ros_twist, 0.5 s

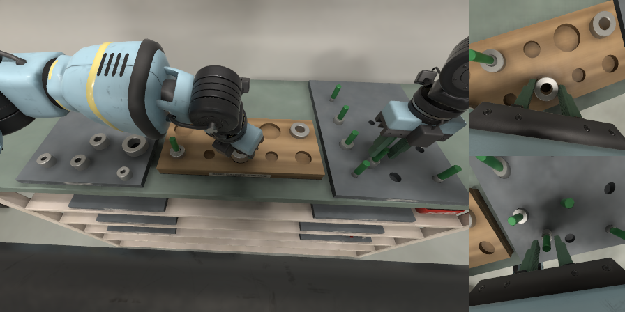R 456 -317 76, 1 1 -100, -7 -100 -1, 30. L 466 0 53, 29 -19 -94, -52 -85 1, 45. Base. Head 3 56. Camera 185 3 439, 56 2 -83, 4 -100 0

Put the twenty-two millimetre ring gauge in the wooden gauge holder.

right_twist: {linear: {x: 0.000, y: 0.001, z: -0.012}, angular: {x: 0.00, y: 0.00, z: 0.00}}
right_gripper: {position: 0.030}
left_twist: {linear: {x: -0.001, y: 0.000, z: -0.020}, angular: {x: 0.00, y: 0.00, z: 0.00}}
left_gripper: {position: 0.035}
cmd_vel: {linear: {x: 0.000, y: 0.000}, angular: {z: 0.000}}
head: {pan: 0.00, tilt: 0.00}
